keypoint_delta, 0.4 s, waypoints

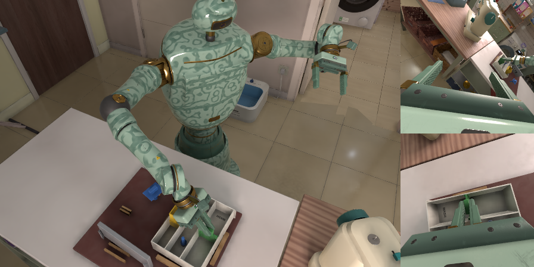R 11 835 406, 48 83 -29, -51 -1 -86, 11. L 451 657 847, -10 53 -84, -93 -35 -11, 110. Base. Camera 921, -1 72 69, 100 2 0

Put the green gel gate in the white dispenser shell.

R500502500521502534480501465 L500500500 B500500500
